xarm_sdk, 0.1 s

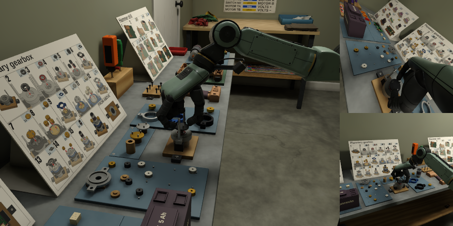R 572 -65 56, 1 0 -100, 99 16 1, 18, tips 22 30 130, 23 80 131, 8 54 76, -14 52 67. Camera 753 659 437, -19 -89 -42, -98 21 0
arm.set_servo_cartesian([571.8, -64.7, 55.6, 179.4, 0.3, 99.3])
arm.set_gripper_position(132)
arm.move_thumb(22.4, 29.8, 129.6)
arm.move_index(22.9, 80.1, 131.2)
arm.move_middle(8.1, 53.6, 76.2)
arm.move_ring(-13.5, 52.0, 67.1)

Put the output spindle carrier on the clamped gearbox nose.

arm.set_servo_cartesian([571.9, -64.7, 42.5, 179.3, 0.3, 99.3])
arm.set_gripper_position(20)
arm.move_thumb(22.6, 39.8, 125.6)
arm.move_index(24.9, 69.7, 126.6)
arm.move_middle(8.0, 53.4, 76.9)
arm.move_ring(-13.5, 51.4, 67.7)
